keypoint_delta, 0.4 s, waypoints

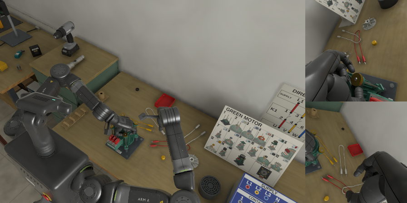R 83 874 631, 0 100 0, -2 0 100, 20, tips 15 22 124, 15 71 125, 7 44 74, -10 40 66, -21 39 60. L -88 1053 683, -1 100 -1, -99 -1 -17, 20, tips 17 -23 107, 17 -72 108, 7 -43 74, -10 -40 66, -21 -40 59. Base. Camera 1225, 4 75 66, 100 -5 0

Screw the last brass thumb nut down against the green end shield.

R500500500t500500500i500500500m500500500r500500500l500500500 L497499495509500493494499509t500500500i500500500m500500500r500499499l499500500 B500500500
